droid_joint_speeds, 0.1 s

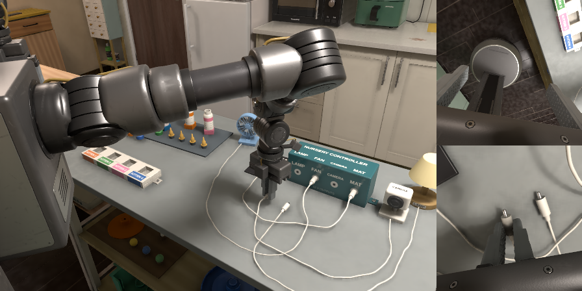R joints 46 104 -85 108 -51 -2 -21, 211 -646 34, 0 0 -100, -91 -43 0, 12. L joints 140 -6 -105 103 -56 44 -154, 383 -55 365, 0 0 -100, 0 -100 0, 110. Torso joints 738. Base. Camera -495 -328 665, 83 -21 -52, -27 -96 -5

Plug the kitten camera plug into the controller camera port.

[-0.07, 0.26, 0.08, -0.34, -0.02, 0.38, -0.67, 1.00, 0.00, -0.01, -0.02, -0.03, 0.00, 0.01, -0.02, 0.00, -0.001, 0.000, 0.000, 0.00]
